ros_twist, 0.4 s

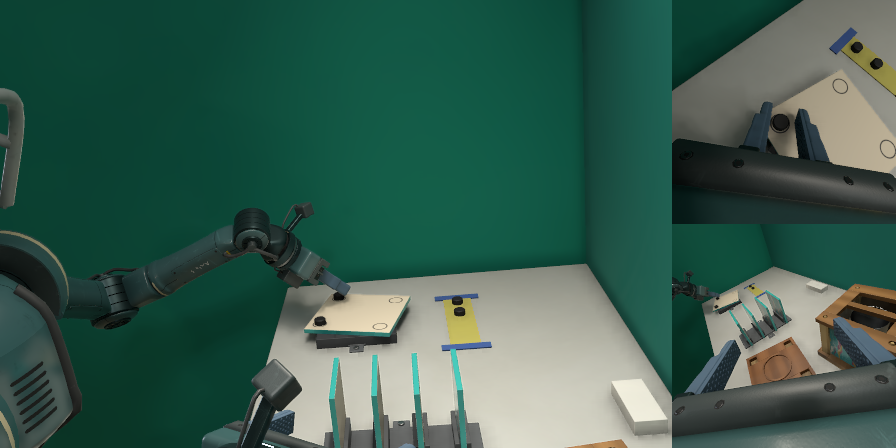R 435 -337 232, 63 72 -29, 74 -67 -5, 110. L 564 447 53, 68 22 -70, 32 -95 0, 28. Base. Camera 358 -950 625, 15 94 -31, 98 -19 -11

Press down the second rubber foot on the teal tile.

right_twist: {linear: {x: 0.000, y: 0.000, z: 0.000}, angular: {x: 0.00, y: 0.00, z: 0.00}}
right_gripper: {position: 0.110}
left_twist: {linear: {x: 0.005, y: -0.040, z: -0.007}, angular: {x: 0.00, y: 0.00, z: 0.00}}
left_gripper: {position: 0.028}
cmd_vel: {linear: {x: 0.000, y: 0.000}, angular: {z: 0.000}}
